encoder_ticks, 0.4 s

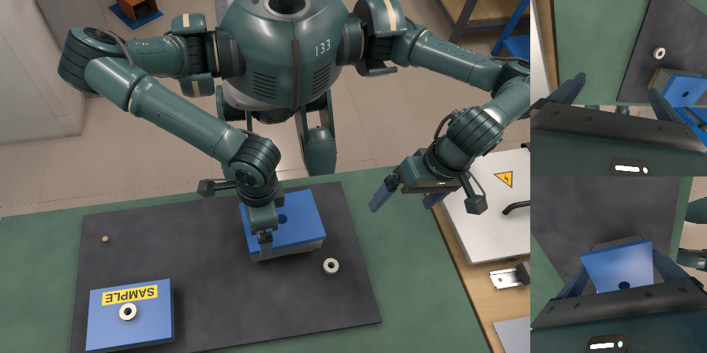R joints 135 27 -126 99 -53 75 -39, 445 -126 951, 1 0 -100, -100 -7 -1, 107. L joints 99 42 -75 95 -72 98 -119, 462 146 988, 0 -25 -97, 4 -97 25, 110. Torso joints 260. Base. Camera 798 -167 1669, -54 8 -84, 16 99 0
3579,2356,616,3180,1449,2897,1599,107,3178,2522,1199,3131,1226,3166,690,110,260,0,0,2048

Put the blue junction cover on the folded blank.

3564,2357,609,3193,1433,2874,1608,92,3179,2521,1199,3131,1226,3166,690,110,260,0,0,2048
